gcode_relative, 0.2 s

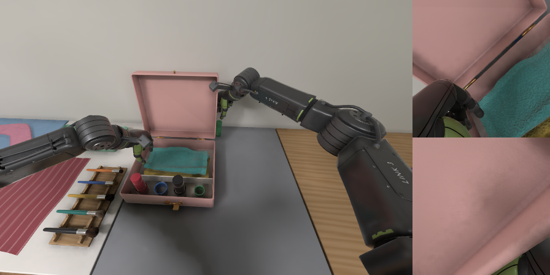R 674 -97 133, -2 13 -99, 98 20 1, 35, tips 15 24 124, 23 73 125, 6 75 125, -10 40 65, -21 39 59. L 476 190 105, -1 -1 -100, -97 25 1, 27, tips 15 -18 124, 15 -76 126, 6 -44 74, -10 -40 66, -21 -39 59. Base. Head -3 44. Camera 106 -3 544, 71 -4 -70, -5 -100 0

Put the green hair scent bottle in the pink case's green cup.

T1 G91 G1 X-0.2 Y-0.4 Z0.1 A0.0 B0.0 C0.0 S44.0
T1 M100 (thumb) -0.6 -13.7 1.7
T1 M100 (index) 0.6 7.7 1.0
T1 M100 (middle) 0.0 5.8 0.6
T1 M100 (ring) 0.0 0.0 2.1
T1 M100 (little) -0.1 -0.2 2.3
T2 G91 G1 X-0.4 Y0.0 Z0.2 A0.0 B0.0 C0.0 S26.5
